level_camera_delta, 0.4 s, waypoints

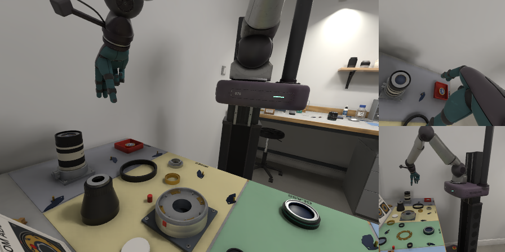R -221 54 468, 0 100 0, -63 0 78, 96, tips 15 -12 123, 24 104 125, 6 106 126, -10 40 66, -22 39 60. Base. Camera 281, 2 26 97, 100 -6 0

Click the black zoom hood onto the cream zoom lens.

done
